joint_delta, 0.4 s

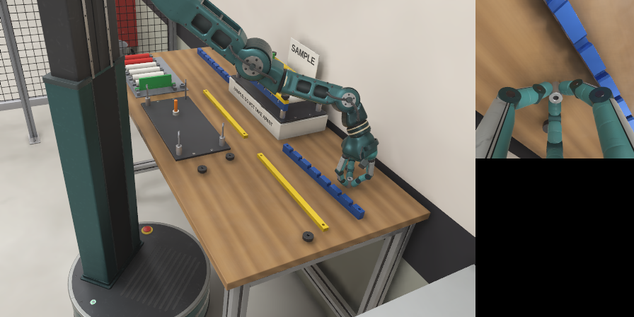R joints -13 48 31 -28 -47 -135, 661 92 22, 0 -1 -100, -95 32 0, 12, tips 0 -13 152, 13 8 152, -14 8 152. Torso joints 710. Base. Camera 623 -951 756, -23 79 -57, 94 32 7

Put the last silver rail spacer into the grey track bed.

R481391787563344392488t500509496i488493493m511493494 B500500500
